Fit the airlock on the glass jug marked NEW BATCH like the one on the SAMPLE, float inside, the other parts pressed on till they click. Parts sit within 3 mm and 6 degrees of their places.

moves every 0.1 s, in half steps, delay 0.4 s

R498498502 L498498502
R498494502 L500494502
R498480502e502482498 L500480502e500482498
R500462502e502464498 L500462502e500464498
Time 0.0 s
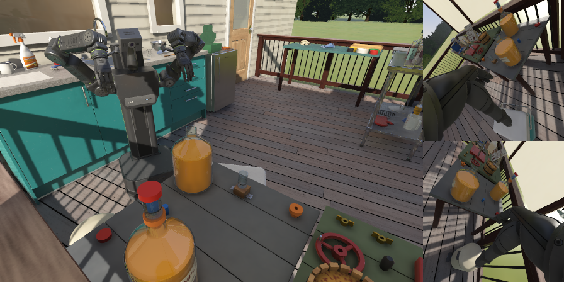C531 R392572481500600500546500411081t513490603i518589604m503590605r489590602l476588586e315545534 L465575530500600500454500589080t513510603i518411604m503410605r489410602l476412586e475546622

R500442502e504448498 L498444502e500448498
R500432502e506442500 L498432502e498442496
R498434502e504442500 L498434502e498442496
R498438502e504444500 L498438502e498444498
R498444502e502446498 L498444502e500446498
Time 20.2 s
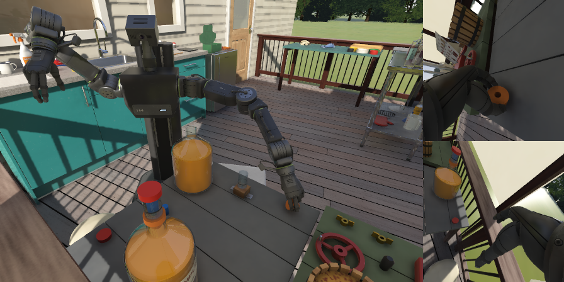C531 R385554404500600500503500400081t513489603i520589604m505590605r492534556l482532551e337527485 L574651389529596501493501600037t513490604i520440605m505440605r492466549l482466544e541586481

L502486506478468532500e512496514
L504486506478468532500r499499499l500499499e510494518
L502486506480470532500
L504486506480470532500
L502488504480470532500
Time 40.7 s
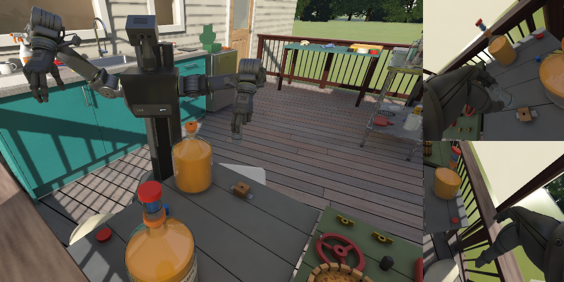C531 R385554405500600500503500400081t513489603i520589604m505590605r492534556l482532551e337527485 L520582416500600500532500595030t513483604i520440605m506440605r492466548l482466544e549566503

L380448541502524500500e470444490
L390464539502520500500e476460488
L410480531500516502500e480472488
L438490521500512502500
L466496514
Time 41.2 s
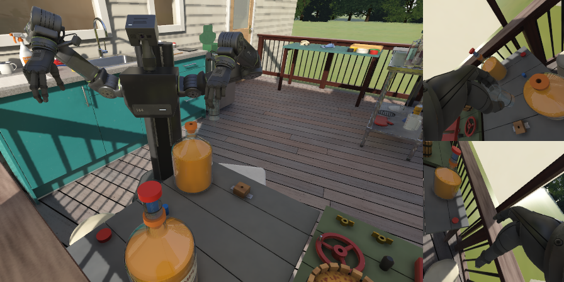C531 R385554405500600500503500400081t513489603i520589604m505590605r492534556l482532551e337527485 L496565423501600500550500587030t513483604i520440605m506440605r492466548l482466544e544553501

L484498508
L492500504
hold
hold
hold
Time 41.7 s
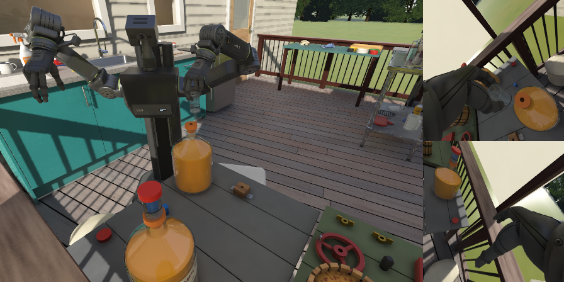C531 R385554405500600500503500400081t513489603i520589604m505590605r492534556l482532551e337527485 L486563427500600500555500584030t513483604i520440605m506440605r492466548l482466544e541549500

L488506510502500502500
L478514516504500502500
L476524516504500502500
L482532512504500502500
L492534508
L496534506
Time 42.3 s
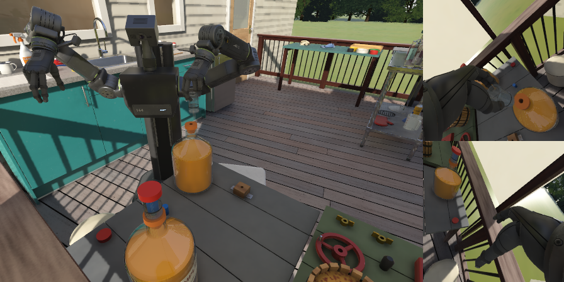C531 R385554405500600500503500400081t513489603i520589604m505590605r492534556l482532551e337527485 L485564427500600501555500583030t513483604i520440605m506440605r492466548l482466544e541549500

L498534504
L498532502
L500532502
L500528502
L500520502
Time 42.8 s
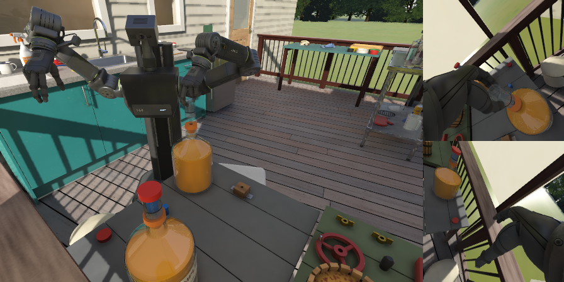C531 R385554405500600500503500400081t513489603i520589604m505590605r492534556l482532551e337527485 L482570429498600503555499583030t513483604i520440605m506440605r492466548l482466544e542552500

hold
hold
hold
L498510502t503480495i499510497m499509497r500499500l500499500
L498522502t504467487i498517494m499516494
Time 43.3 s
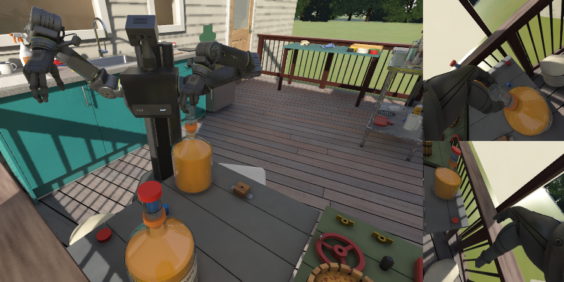C531 R385554405500600500503500400081t513489603i520589604m505590605r492534556l482532551e337527485 L482576429498600503555499583030t513483604i520440605m506440605r492466548l482466544e544554500

L498530502t506456478i497523492m499522491e504506502
L500536502t506456477i497522492r500499499e504506502
L500534500t506456477i497523492m500523490
Lt506456477l500500499
L498532500
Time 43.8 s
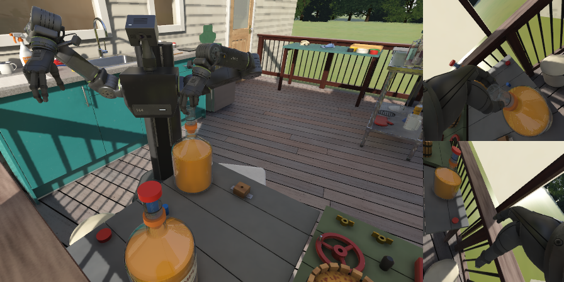C531 R385553405500600500503500400081t513489603i520589604m505590605r492534556l482532551e337527485 L482577429498600502555499584028t512482604i520441605m505441604r492465548l482465543e544555500

hold
hold
hold
L500516502t506460482i498517494m495518493r499499499
L502508502t504467488i499513496m495515495l500499500
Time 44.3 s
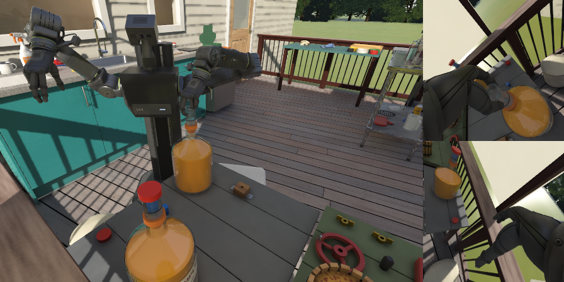C531 R384554405500600500503500400081t513489603i520589604m505590605r492534556l482532551e337527485 L482579429498600502555500584028t511483604i519443604m510441604r492464547l482465543e544555501

L502502500t503476493i499509498m496511497
L502498500t503483496i500506499m498508498
L500494502t502486497i499504499m500506499
L500490502t502488498i499503499m500505499
L500488502t501490499i499503500m500504500
L500488502t501491499i500503500r500500501l501501501
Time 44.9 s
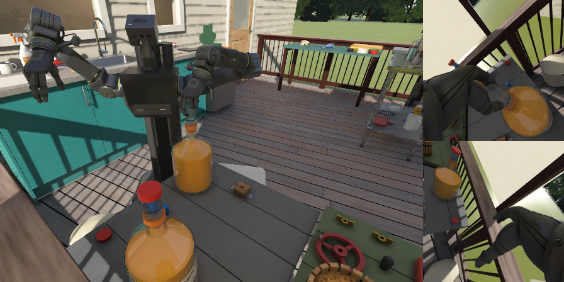C531 R385554405500600500503500400081t513489603i520589604m505590605r492534556l482532551e337527485 L482578429498600503555499583030t511484604i520442605m505441604r491464546l481464542e544554500

Lt500492499i500503500m500504499
Lt500493499r500501502l501501502
Lm500504499r500501502
L498494502t499494499i499503499m500503499r500501502
Ll500501501
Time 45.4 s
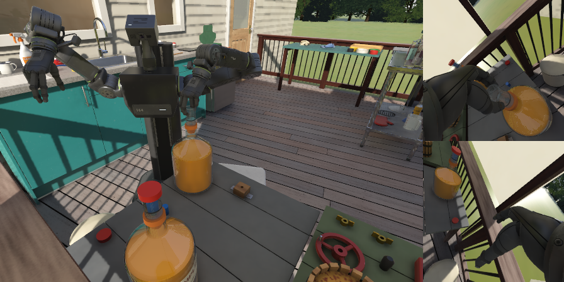C531 R385554405500600500503500400081t513489603i520589604m505590605r492534556l482532551e337527485 L482577429498600503555499583031t512485605i520441605m506440606r491464547l482465543e544554500

Li500502499r500501501l500501501
R506510500500498498500t500505501i500492501m500494500 L498494502t500497500i500501500m500502500
R518526496500494498500t500511501i500486501m500489500 L498492502t501500500i500500501m500501500r500500499l500499499
R536552490502490496500t500511501i500486501m500488500 L498476502t500501500i500499500m500499500r500499499l500499499
R554576485502486494500t500513500i500489500m500488500 L498450502t500501500i500498500m500498500
R566594481502482492500t500512500i500489500m500488500e507538448 L508438498t500502500i500497500m500497500
R574604479502480490500t500512500i500490500m500488500e511544440 L524446492500496500500t500503500i500497500m500497500
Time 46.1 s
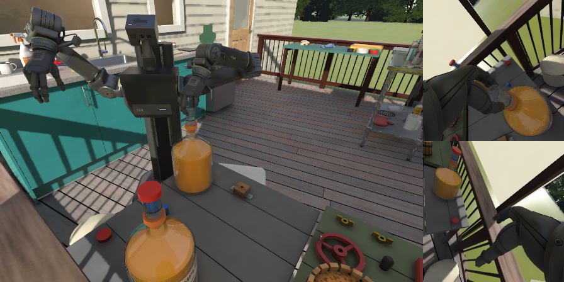C531 R386555404500600500504500400076t513494604i520581606m505584605r492534556l482532551e337527485 L482577429498600503555499583033t512486605i520440606m506440606r491465550l482466545e544554500

R578608477502478490500t500506500i500498500m500498500l501501499e517544438 L548464481500492500500t500507500i500491500m500491500r500501502l500500501
R582608477502478490500t501523496i499490498m500490498r500500498l501501498 L572480469500486500500i500491499m500492499r500501504
R582608475502478490500t500502500i500498500m500496500r500500499l501500500 L592498461500484500500t501504500i500493500r500500503l501502503e508510504
R582610475504478490500t500503500i500496500m500497500 L604514455500482498500t501501500r500500503l501502503e510516504
R582610475502478490500t499493502i501502501m500500501r500500501l500500501 L608530453500480498500l500500503e512522504
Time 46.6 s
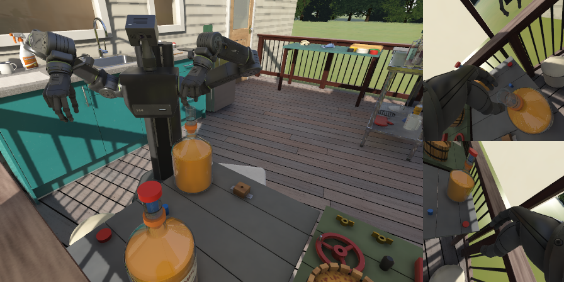C531 R401575399505600503518502402042t513512605i520566606m505568605r492534556l482533550e339533475 L486567427498600503553499585045t512491605i520433606m506433606r491465550l481466545e542551500

R582610475502478490500t500497500 L606542453500480498500r500500502l500500502e512528500
R584608475502478488500t500498500 L600550457500480498500e512528500
R584606475502478490500 L594554459500482498500r500500501
R584606475502478490500 L580552465498484498500l501500501
R586606475502480490500 L562544473498486498500r500501501
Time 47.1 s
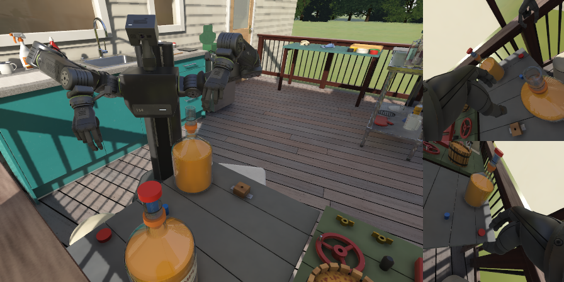C531 R416596394510599506531503405034t513516605i520562606m505563605r492534556l482533550e346542463 L505570418498600503543498590052t512493605i520429606m506429605r492465554l482467549e544555501

R586606473502480490500 L542530484
R586604473502480488500 L522516492
R586600473502478490500 L508506498500498500500
R586596473502480490500
R578586475500482490500
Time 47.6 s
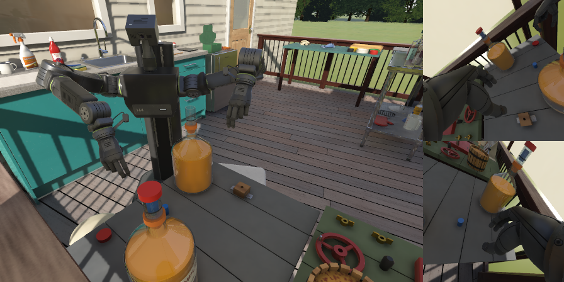C531 R434617389515598511546503411034t513516604i520562606m505563605r492534556l482533550e358557451 L521580411498600503533498595052t513493605i520429606m506429605r492466555l482467550e546560500

R564570481500486492500
R542546488500490494500
R522524494
hold
hold
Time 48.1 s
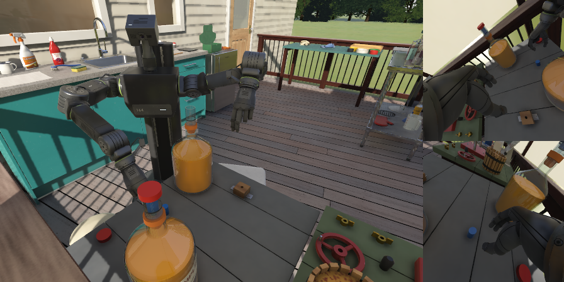C531 R452637383520597516558501419034t513516604i520562606m505563605r492534556l482533550e374578445 L523581410498600503532498595052t513493605i520429606m506429605r492466555l482467550e546560500

hold
hold
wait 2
R496496504
hold
hold
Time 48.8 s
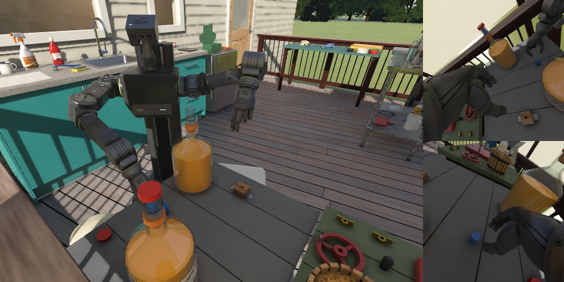C531 R454639383521597516560501420034t513516604i520562606m505563605r492534556l482533550e378582445 L523581410498600503532498595052t513493605i520429606m506429605r492466555l482467550e546560500

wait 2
R510510508
R522524514
R528540516
R526550516t500503500i500496500m500497500
R520554512t500505500i500494500m500495500
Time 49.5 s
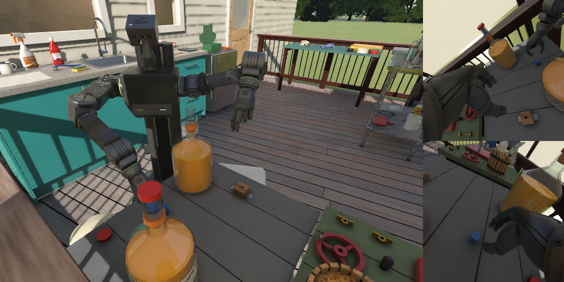C531 R454639383521597516560500420034t513516604i520562606m505563605r492534556l482533550e377582445 L523581410498600503532498595052t513493605i520429606m506429605r492466555l482467550e546560500

R510550508t500505500i500494500m500495500
R504532506t500504500i500493500m500495500
R500516504t500504500i500493500m500495500
Rt500504500i500493500m500495500
Rt500502500i500497500m500494500
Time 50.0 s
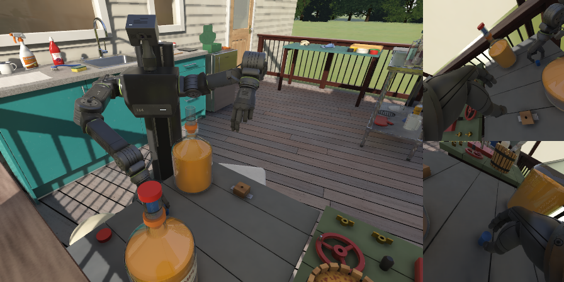C531 R459649385521597516560501420026t513520604i520557606m505559605r492534556l482533550e382587445 L523581410498600503532498595052t513493605i520429606m506429605r492466555l482467550e546560500

Rt500499500i500499499m500494500
Rt500502500i499496499m500499500
Rt500508498i499494498m500499498r500500499l500500499
Rt501511497i499494498m500499498r500500497l500500498
R498486504i499494499m500498499
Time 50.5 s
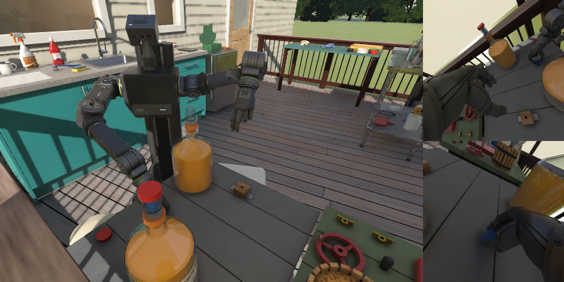C531 R460651385521597516560500420018t513521605i521552606m505552606r492534556l482533550e383589445 L523581410498600503532498595052t513493605i520429606m506429605r492466555l482467550e546560500

R498462504t501509498m500497499l501500498
R498430508498498500500i499493498m500496499r500500498l501500498e490452498 Le498500494
R498396516498496500500r500500498e480428500
R498376526500494500500
R496362536500494500500r500500498l500500498
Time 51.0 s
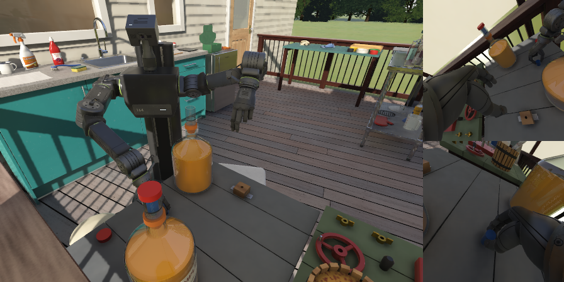C531 R460648385521597516560500420017t512523604i521551606m506552605r492533553l482533548e382588445 L523581410498600503532498595052t513493605i520429606m506429605r492466555l482467550e546560500

R498360544502492500500
R497358550500492500500
R499360554502492500500
R501360558500492500500t502509498i498495499r500501499l500501499e480422524
R505362560502492500500e488426526
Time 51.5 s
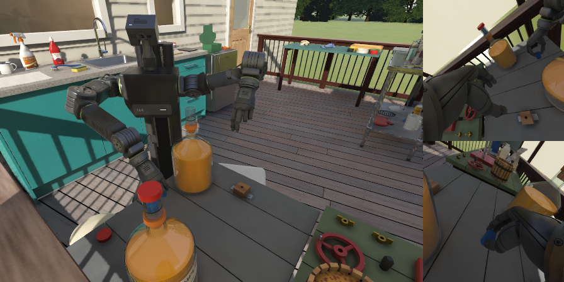C531 R459626390520597516562500422016t512522604i521550606m506551605r492533550l482533546e376571446 L523581410498600503532498595052t513493605i520429606m506429605r492466555l482467550e546560500

R507364562500492500500e492428528
R511366564502492500500e500436528
R515368566500492500500i499494498r500501499e506438530
R521370570502492500500e516442532
R531372572500492498500
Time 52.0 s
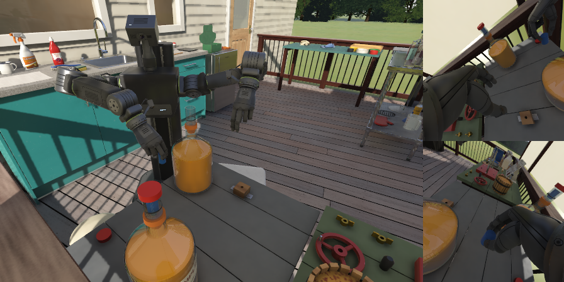C531 R460598401519597517566500425017t513522604i520551606m506551605r492534549l482534544e372555451 L523581410498600503532498595052t513493605i520429606m506429605r492466555l482467550e546560500

R543380572500492498500
R555392571500492500500
R563416561
R562446547502494500500e566492515 L498498502
R548472531e550506505
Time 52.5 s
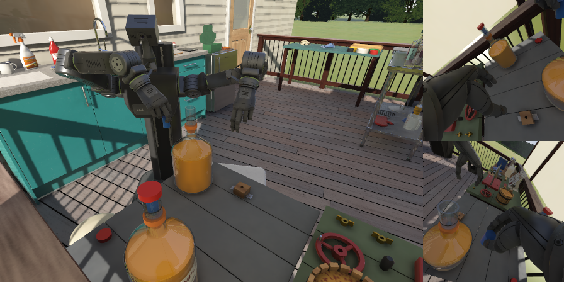C531 R467569416518597518570500429017t513522604i520551606m506551605r492535548l482534544e375542457 L523581410498600503532498595052t513493605i520429606m506429605r492466555l482467550e546560500

R528488516500498498500
R512494508
hold
R500498504
hold
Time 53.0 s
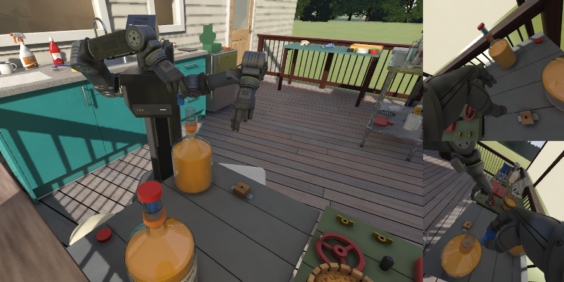C531 R477560424518597519573500431017t513522604i520551606m506551605r492535548l482534544e386539461 L523581410498600503532498595052t513493605i520429606m506429605r492466555l482467550e546560500

hold
hold
hold
hold
hold
R496500504
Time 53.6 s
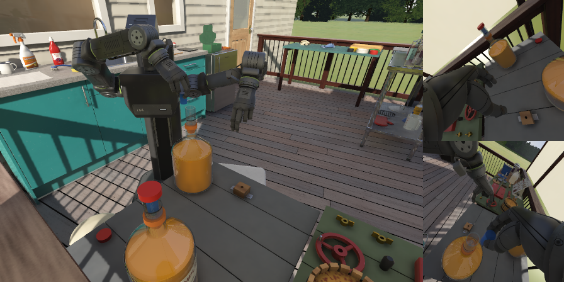C531 R478560424518597519573500431017t513522604i520551606m506551605r492535548l482534544e386539461 L523581410498600503532498595052t513493605i520429606m506429605r492466555l482467550e546560500

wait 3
R508500512t501508498m499498499
R518504522t501507499i500496499m499499500
R524514528t501506499r500500501l500500501
R524522528t500505499r500500502
R516526520t500504499m500499499r500500503l500500502
R508528512
R500528506i499497499r500499502l501499502
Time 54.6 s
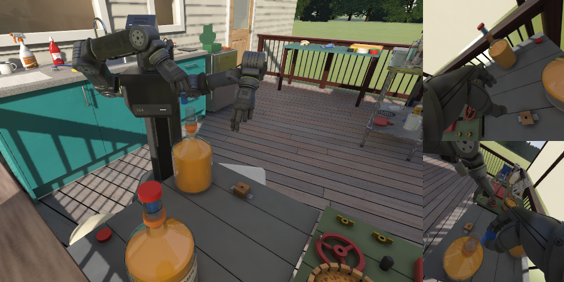C531 R479561426518597519573500431017t513522605i521551606m505552605r492535548l482534544e387539461 L523581410498600503532498595052t513493605i520429606m506429605r492466555l482467550e546560500

R498530504
R498528504t501504500r500499501
R498526504m501500500r500500501l500500501
R498518502
Rt501504499
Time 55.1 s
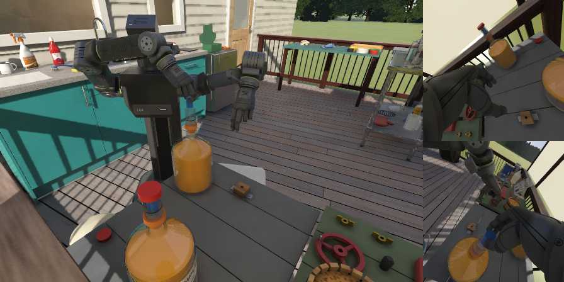C531 R482567429518597519572500431017t512521605i521551606m505552605r492534552l482533547e387540460 L523581410498600503532498595052t513493605i520429606m506429605r492466555l482467550e546560500

R496502502m500499500
Rr500500501
hold
hold
Rt500502500i500498500
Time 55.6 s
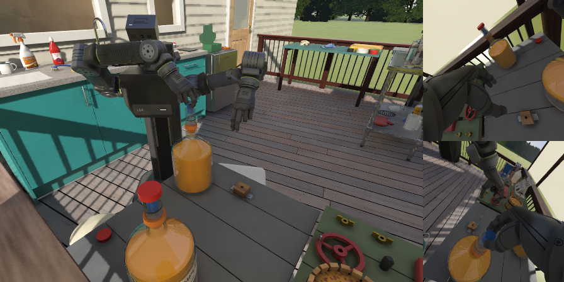C531 R482571429518597519573500431018t512521605i521551606m506552605r492534553l482533548e386541459 L523581410498600503532498595052t513493605i520429606m506429605r492466555l482467550e546560500

R498500502t499500500i500499500m500501500r500500499
Rt500499500i500501500
Rt500498500i500502500m500502500
Rt501498500i500503500m500503500
Rt500497500i500503500m500504500
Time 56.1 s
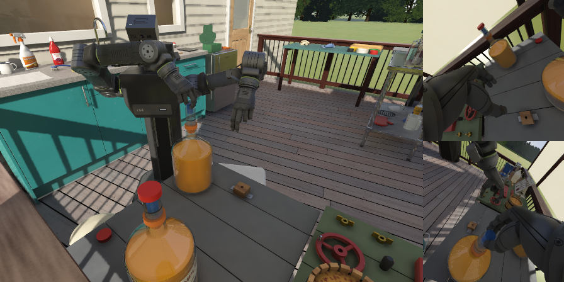C531 R482571429518597519573500431018t512521605i521551606m506552605r492534554l482533548e386541459 L523581410498600503532498595052t513493605i520429606m506429605r492466555l482467550e546560500

Rt500493500i499511499m500511500r500500501l500500501
Ri499511499m500513500r500500502
Rt501497500m500508500
Rt501501500m500502500l500500501
Ri500501500
